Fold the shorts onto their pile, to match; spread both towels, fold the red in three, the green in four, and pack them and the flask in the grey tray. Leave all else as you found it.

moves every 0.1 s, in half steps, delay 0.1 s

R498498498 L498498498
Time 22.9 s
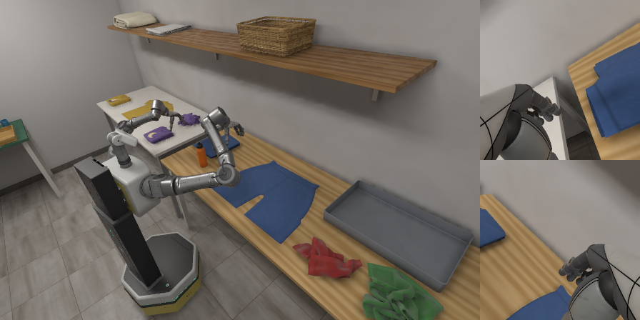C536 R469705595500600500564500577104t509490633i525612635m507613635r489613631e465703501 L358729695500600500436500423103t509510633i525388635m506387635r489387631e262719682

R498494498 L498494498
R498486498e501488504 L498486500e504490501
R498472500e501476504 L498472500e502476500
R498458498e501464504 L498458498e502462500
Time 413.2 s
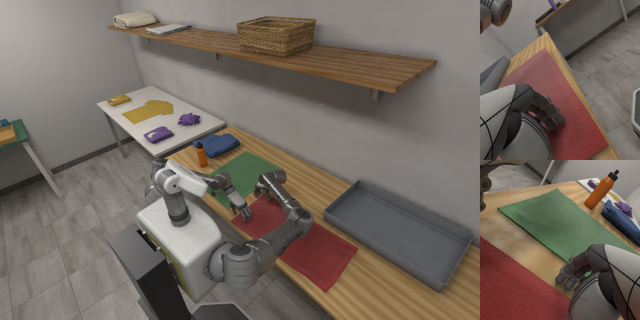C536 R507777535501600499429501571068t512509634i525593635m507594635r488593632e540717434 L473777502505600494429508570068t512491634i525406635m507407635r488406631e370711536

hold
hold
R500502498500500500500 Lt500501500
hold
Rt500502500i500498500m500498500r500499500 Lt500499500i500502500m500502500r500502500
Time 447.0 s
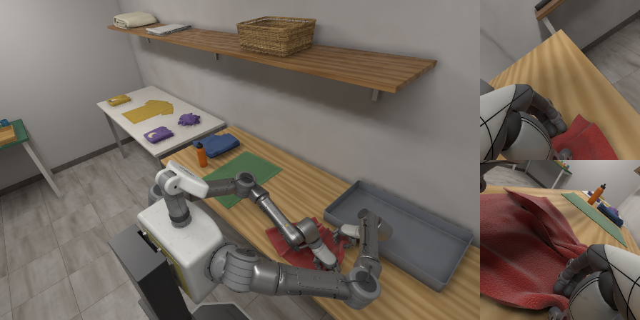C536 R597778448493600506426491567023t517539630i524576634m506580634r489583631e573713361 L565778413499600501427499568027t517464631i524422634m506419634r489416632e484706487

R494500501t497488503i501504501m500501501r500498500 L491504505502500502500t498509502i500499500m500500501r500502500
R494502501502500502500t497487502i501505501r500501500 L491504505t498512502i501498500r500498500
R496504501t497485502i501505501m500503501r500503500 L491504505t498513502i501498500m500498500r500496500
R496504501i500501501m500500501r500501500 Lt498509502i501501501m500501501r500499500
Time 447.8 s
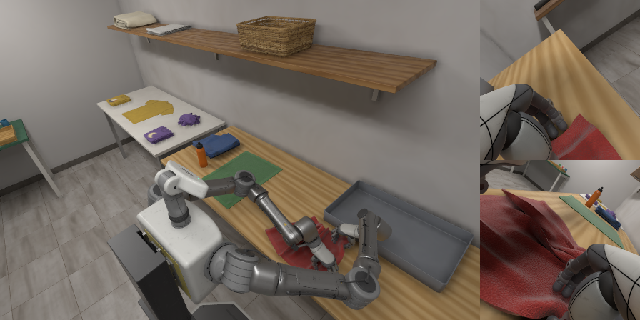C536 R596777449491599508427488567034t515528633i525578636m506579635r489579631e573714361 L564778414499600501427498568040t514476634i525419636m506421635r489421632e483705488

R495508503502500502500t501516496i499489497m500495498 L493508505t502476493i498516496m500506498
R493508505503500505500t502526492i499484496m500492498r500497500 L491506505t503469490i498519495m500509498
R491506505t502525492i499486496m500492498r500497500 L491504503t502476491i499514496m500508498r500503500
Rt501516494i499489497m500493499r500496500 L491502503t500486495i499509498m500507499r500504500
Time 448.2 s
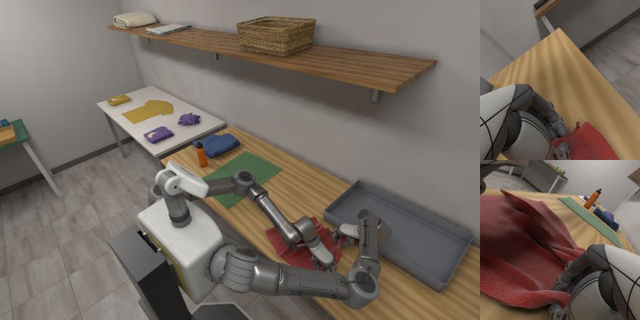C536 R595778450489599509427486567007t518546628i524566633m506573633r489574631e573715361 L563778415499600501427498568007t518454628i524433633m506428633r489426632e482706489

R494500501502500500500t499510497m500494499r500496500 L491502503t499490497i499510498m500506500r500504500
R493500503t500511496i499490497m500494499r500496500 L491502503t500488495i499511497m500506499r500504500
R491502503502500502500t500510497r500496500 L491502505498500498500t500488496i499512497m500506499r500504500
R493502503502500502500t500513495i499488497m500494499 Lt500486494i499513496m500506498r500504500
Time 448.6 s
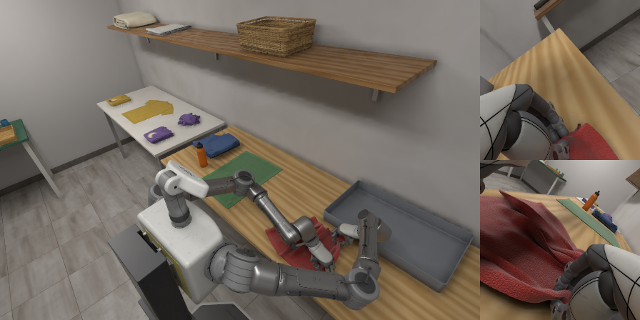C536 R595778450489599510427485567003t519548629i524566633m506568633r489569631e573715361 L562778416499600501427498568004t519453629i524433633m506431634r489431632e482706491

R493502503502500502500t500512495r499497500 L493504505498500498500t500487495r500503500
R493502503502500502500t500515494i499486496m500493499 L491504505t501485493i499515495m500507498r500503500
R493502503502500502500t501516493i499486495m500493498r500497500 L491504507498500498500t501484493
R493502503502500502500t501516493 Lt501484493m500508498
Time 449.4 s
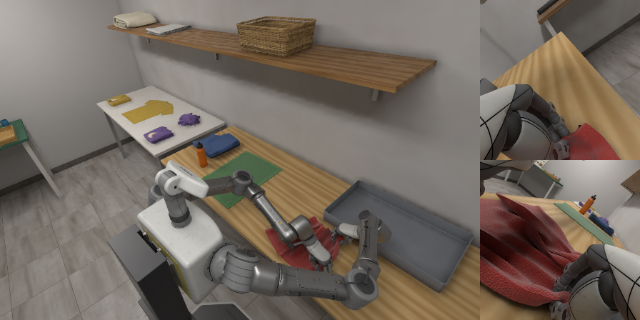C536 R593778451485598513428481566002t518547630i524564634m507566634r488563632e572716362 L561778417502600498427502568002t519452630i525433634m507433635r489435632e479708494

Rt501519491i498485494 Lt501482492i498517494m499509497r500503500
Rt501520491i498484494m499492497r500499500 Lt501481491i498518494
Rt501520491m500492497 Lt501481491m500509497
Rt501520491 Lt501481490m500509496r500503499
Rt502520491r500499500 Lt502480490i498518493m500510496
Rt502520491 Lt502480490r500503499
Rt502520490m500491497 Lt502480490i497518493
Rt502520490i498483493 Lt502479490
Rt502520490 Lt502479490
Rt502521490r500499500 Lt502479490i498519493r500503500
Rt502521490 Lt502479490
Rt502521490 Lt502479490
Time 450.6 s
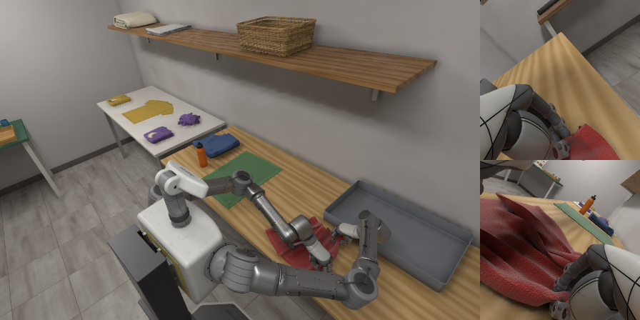C536 R593778451485598513428481566001t518548631i525564635m507566635r488561632e572716362 L561778416502600498427503568001t518452631i526435635m507435635r489438632e479708494

R496504499t502521490 Lt502479490m499510496r500503499
R496498499498500498500t502521490 L495500503t502478490
R493486503495500495500t502521490 L493486505498500498500t502478490
R491468507493500493500t502521490 L491466507t502478489
R486444510493500491500t502521490r500499499 L486444510497500495500t502477489i496518493m500510496r500503499
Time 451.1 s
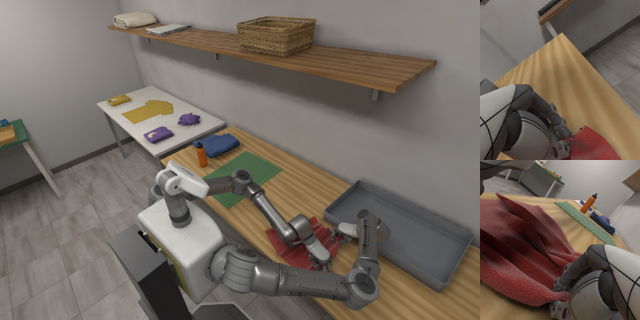C536 R593777452487599511428483567001t518548631i525564635m507566635r488561632e573715361 L561776417503600498427503568000t518453632i526436635m506436635r489439632e479708495

R484428512495500493500t502521490e512460500 L484428512497500495500t502477489i496518493
R484426514497502495500t502521490i498482493 L481424515496502497500t502477489
R483426518t502521490 L481424519t502476488i497519492r500502500e493444529
R483426519498502500500t502521490 L480428521t502476488m500509496e489444531
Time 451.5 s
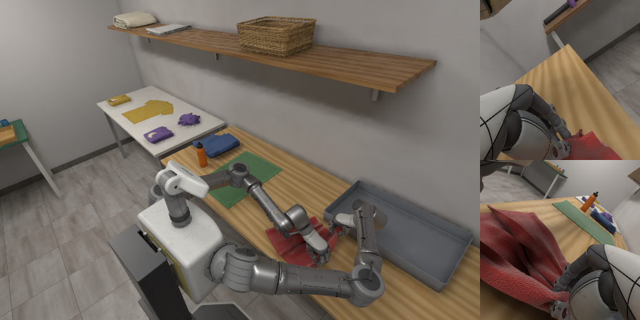C536 R591763454492599508427489568001t518548631i526564635m507566635r488560631e575708360 L558762420505600495427507568000t518453632i525436635m506438635r489441632e477702501

R480426521t502521489m499490496 L478428521498502500500t502476488e487444530
R478426521t502522489 L476428522t502476488e483448532
R476426521498502498500t502522489 L476426524498502498500t502476488
R476426522t502522489 L476428524t502476488
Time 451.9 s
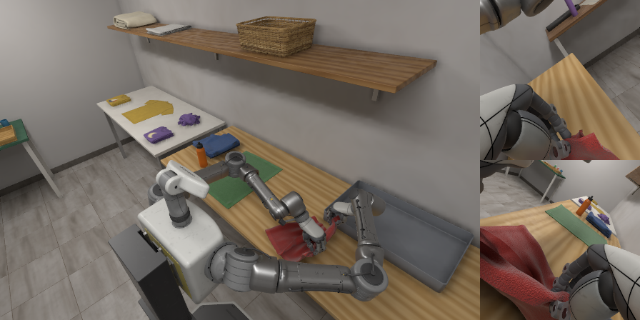C536 R587748458492599507428490569001t518547631i526564635m506565635r488560631e576701361 L554748425506600495428508569000t518453632i525437635m506438635r489441632e474690508

R476428524t502522489r500499500 L473430526500502500500t502476488
R478430525500500500500t502522489 L475430526500502500500t502476488
R478428525500502500500t502522489e504466525 L475430526498502500500t502476488
R476430524t502522489 L474430524t502476488
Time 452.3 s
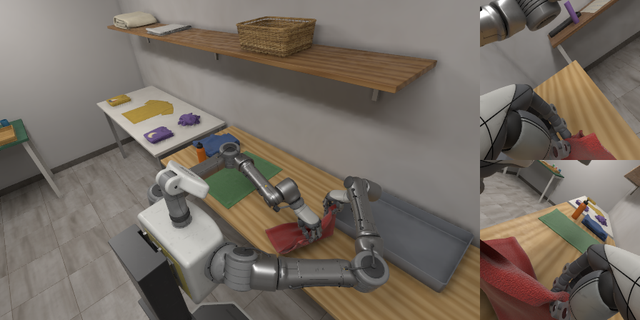C536 R583734463493600506429491569001t518547631i526564635m506565635r488560631e577695364 L550733430507600494429509570000t518453632i525437635m506438635r489441632e469681514

R476430522t502522489 L472430526498502500500t502476488
R474432522502502500500t502522489 L473432526t502476488
R474430524t502522489 L473432528500502500500t502476488
R473432526502502502500t502522489 L472432526500502500500t502476488
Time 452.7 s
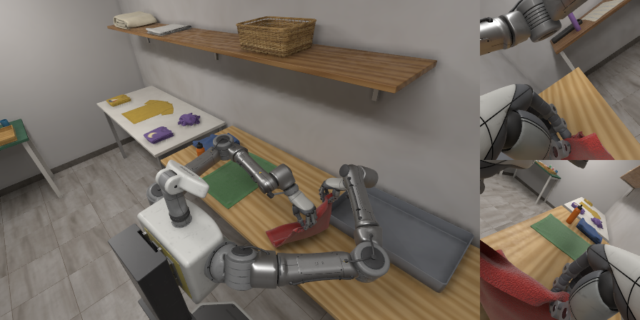C536 R579720468493600507430491570001t518547631i526564635m506565635r488559631e578689367 L545720435507599493430510570000t518453632i525437635m506438635r489441632e463672519

R473432526t502522489 L469432527498502500500t502476488
R472432526t502522489 L469432529498502498500t502476488e465460519
R469432527502502500500t502522489e497468532 L469432529t502476488
R469432527t502522489e497468534 L467434529500502500500t502476488
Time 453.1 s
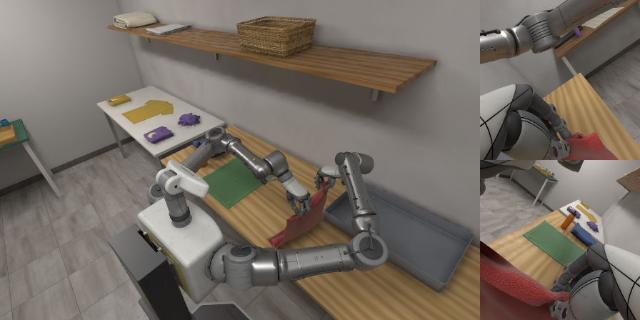C536 R573706474492599507430490571001t518547631i526564635m506565635r488559631e578683373 L539706441508599492431512571000t518453632i525437635m506438635r489441632e455663524

R472432526502502502500t502522489e495466532 L467434529498502500500t502476488
R471434528502502502500t502522489 L467434529498502500500t502476488
R469436529t502522489 L467434531t502476488
R467436529502502500500t502522489 L467436531500502500500t502476488
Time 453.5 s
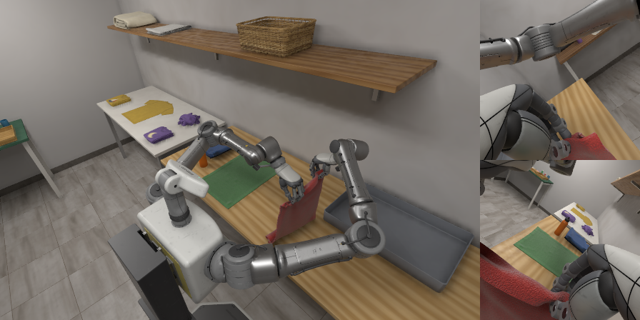C536 R568693480491599508431488572001t518547631i526564635m506565635r488559631e577676378 L533693447509599491432513572000t518453632i525437635m506438635r489441632e447656527

R467434529t502522489 L467436531t502476488
R467436529502502500500t502522489 L467436531498502500500t502476488
R467436529502502500500t502522489 L466436533498502500500t502476488
R469436529t502522489 L466438533t502476488
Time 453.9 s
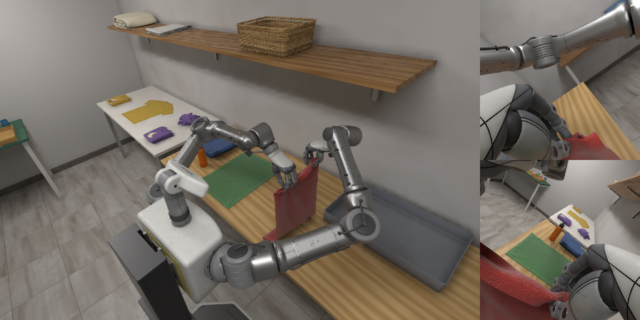C536 R562680486491599509432487573001t518547631i526564635m506565635r488559631e575669385 L527680454509599490433514573000t518453632i525437635m506438635r489442632e439651530

R469436531502502502500t502522489 L466436533498502500500t502476488
R469436531t502522489 L466434533t502476488e466482507
R469436531502502500500t502522489 L466434533500502500500t502476488e469480503
R467434529502502500500t502522489e475456543 L466434533500502498500t502476488e469482503
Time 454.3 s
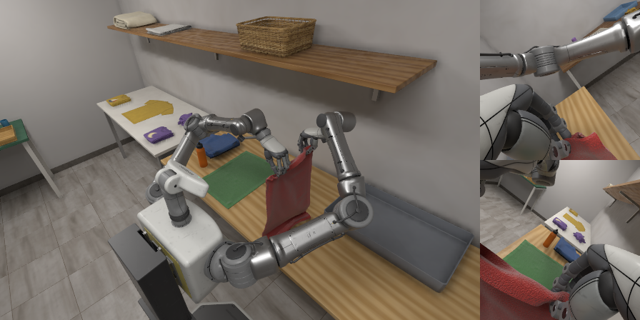C536 R556667492490599510433486573001t518547631i526564635m506565635r488559631e572662394 L520667461510599489434515573000t518453632i525437635m506438635r489442632e432648532

R467432529t502522489e473454542 L464434533t502476488e473486502
R467432531502502500500t502522489 L464434535498502500500t502476488e475486502
R466436533502502500500t502522489 L464436535t502476488e475486502
R464440535502502500500t502522489 L466438537498502500500t502476488e475488502
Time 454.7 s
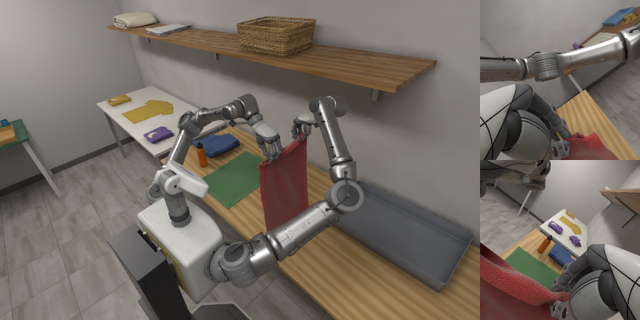C536 R550653499489599511434485574001t518547631i526564635m506565635r488559631e566653402 L514653468511599488435516574000t518453632i525437635m506438635r489442632e425644533

R464444535502502500500t502522489 L463442539t502476488
R464448537504502501500t502522489 L461448538500502500500t502476488
R463454539t502522489 L461454540500502500500t502476488
R461460540t502522489 L461460542t502476488
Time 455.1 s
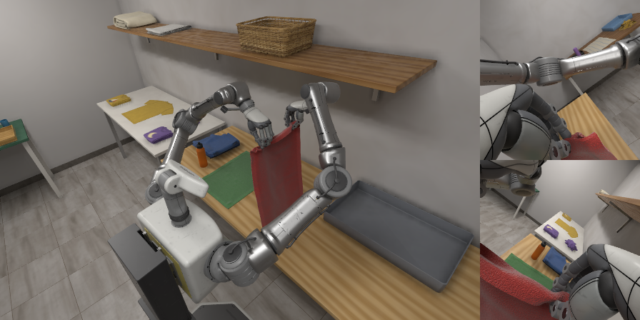C536 R543642507489599512435483574001t518547631i526564635m506565635r488559631e559645410 L506642476511598487436517575000t518453632i525437635m506438635r489442632e419641533

R456466544t502522489 L458466546t502476488
R454470549t502522489 L454470549500500500500t502476488
R454476549t502522489 L454476549t502476488e465502506
R461482540t502522489 L461482540t502476488e471500503
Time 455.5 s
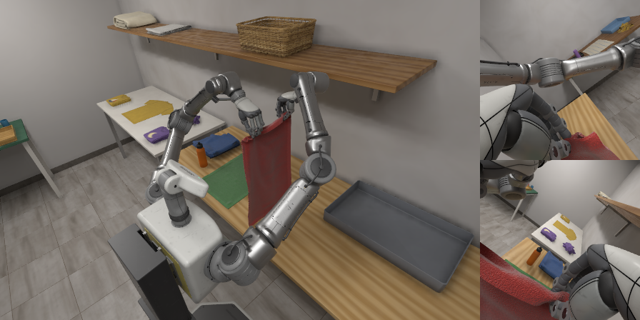C536 R534636517489599512435483574001t518547631i526564635m506565635r488559631e549639421 L498636486512598486436518575000t518453632i525437635m506438635r489442632e412641534

R474488524502502500500t502522489 L473488526t502476488e484500501
R489494506t502522489 Lt502476488
Rt502522489 L501496496t502476488
Rt502522489 Lt502476488
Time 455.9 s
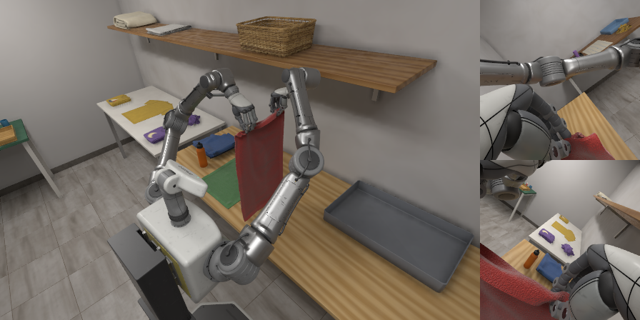C536 R529634522489599513436483575001t518547631i526564635m506565635r488559631e541636426 L493634492512598486436518575000t518453632i525437635m506438635r489442632e407641535

Rt502522489 L501498496t502476488
R496498497t502522489 Lt502476488
Rt502522489 Lt502476488
Rt502522489 Lt502476488
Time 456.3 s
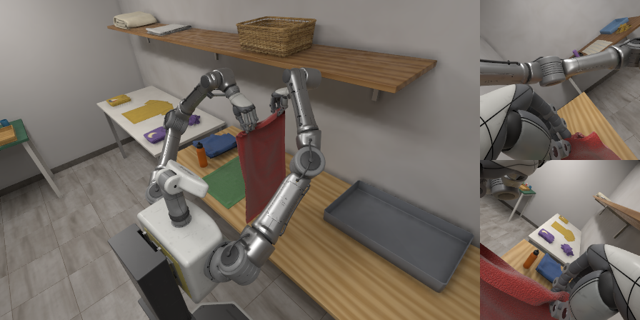C536 R529634522488598513436482575001t518547631i526564635m506565635r488559631e542636426 L493634492511598486436518575000t518453632i525437635m506438635r489442632e407641535

Rt502522489 Lt502476488
R501498494500500500500t502522489 Lt502476488
Rt502522489 Lt502476488
Rt502522489 Lt502476488
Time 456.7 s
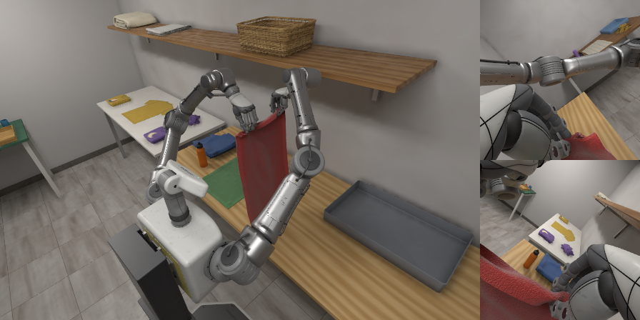C536 R530634522488598513436483575001t518547631i526564635m506565635r488559631e541636427 L493634492511598487436518575000t518453632i525437635m506438635r489442632e407641535

Rt502522489 Lt502476488
Rt502522489 Lt502476488
Rt502522489 Lt502476488
Rt502522489 Lt502476488
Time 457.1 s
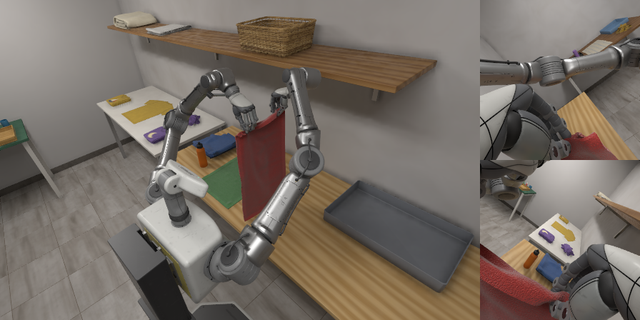C536 R529634522488598513436483575001t518547631i526564635m506565635r488559631e541636427 L493634492511598487436518575000t518453632i525437635m506438635r489442632e407641535

Rt502522489 Lt502476488
Rt502522489 Lt502476488
Rt502522489 Lt502476488
Rt502522489 Lt502476488
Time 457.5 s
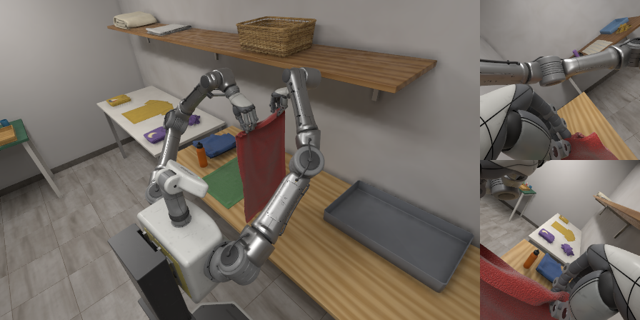C536 R530634522488598513436483575001t518547631i526564635m506565635r488559631e541636427 L493634492511598487436518575000t518453632i525437635m506438635r489442632e407641535

Rt502522489 Lt502476488
Rt502522489 Lt502476488
Rt502522489 Lt502476488
Rt502522489 Lt502476488
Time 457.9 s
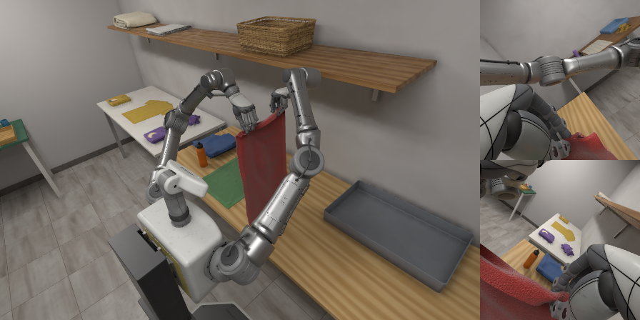C536 R530634522488598513436483575001t518547631i526564635m506565635r488559631e541636427 L493634492511598487436518575000t518453632i525437635m506438635r489442632e407641535

Rt502522489 Lt502476488
Rt502522489 Lt502476488
Rt502522489 Lt502476488
Rt502522489 Lt502476488
